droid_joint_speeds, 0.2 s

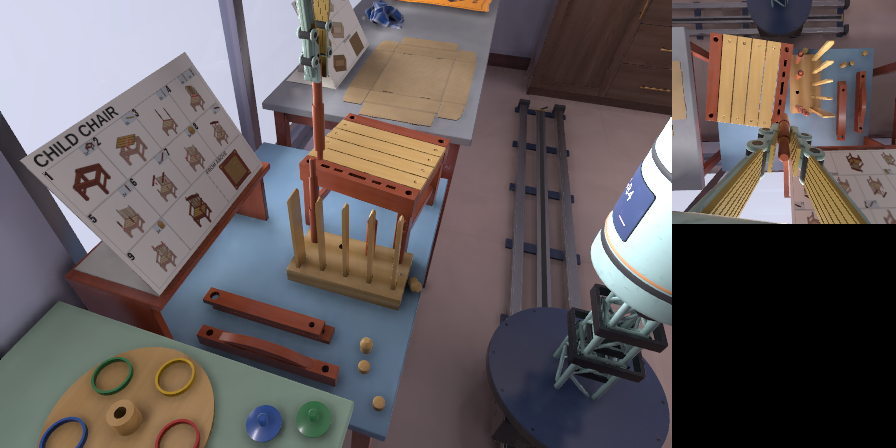R joints -1 36 103 1 41 9, 786 19 464, -1 1 -100, 15 99 1, 18. Torso joints 226. Base. Camera 479 778 819, 24 -68 -70, -94 -33 0

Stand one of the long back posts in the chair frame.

[0.10, 0.16, -0.24, 0.00, 0.08, -0.09, 0.95, 0.000, 0.000, 0.000, 0.00]
